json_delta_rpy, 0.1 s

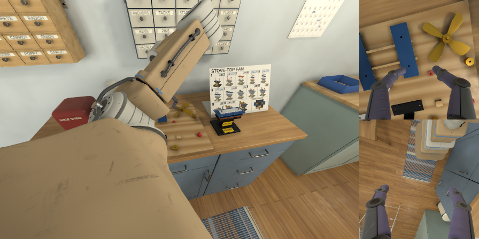R 295 -181 255, 0 0 -100, 0 100 0, 126, tips 0 -74 146, 0 74 147. L 229 633 100, 8 19 -98, 91 -42 -1, 57, tips 0 37 146, 0 -36 146. Base. Head 65 42. Camera 54 77 520, 31 67 -67, 91 -42 0

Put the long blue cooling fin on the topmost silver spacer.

{"left": {"position": {"x": -7.5, "y": 12.1, "z": -7.0}, "rotation": {"roll": 0.5, "pitch": -0.4, "yaw": 2.9}, "grip": 0.46}}
